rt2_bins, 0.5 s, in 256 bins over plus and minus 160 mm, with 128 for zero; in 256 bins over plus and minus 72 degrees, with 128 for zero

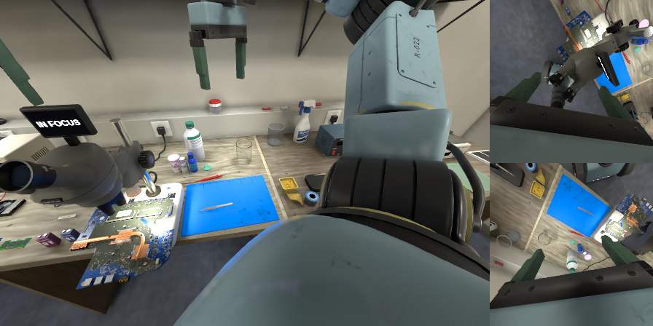R 358 -376 396, 0 0 -100, 0 100 0, 110. L 422 -19 418, 0 0 -100, 0 -100 0, 110. Camera 72 -69 483, 46 -62 -64, -80 -59 0

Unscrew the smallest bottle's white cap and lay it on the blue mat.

0 150 133 123 128 128 111 40 128 128 128 128 128 128 0
